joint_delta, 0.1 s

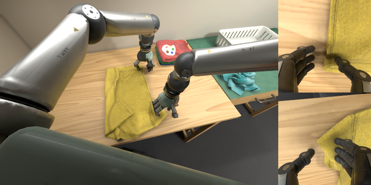R joints 103 18 -116 115 -62 3 69, 419 -39 28, -3 6 -100, -43 90 6, 45, tips 0 -32 145, 23 31 147, 0 31 147, -23 30 147. L joints 97 5 -125 52 -65 22 76, 688 127 27, 6 4 -100, -43 90 1, 45, tips 0 32 145, 23 -31 147, 0 -31 147, -23 -31 147. Torso joints 660. Base. Head 14 56. Camera 125 17 594, 54 14 -83, 24 -97 0

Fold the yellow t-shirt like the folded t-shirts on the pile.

R497501498500501496499501t500500500i500499500m500500500r500500500 L496501501501503495502501t500500500i500501500m500500500r500500500 B500500500 E500500
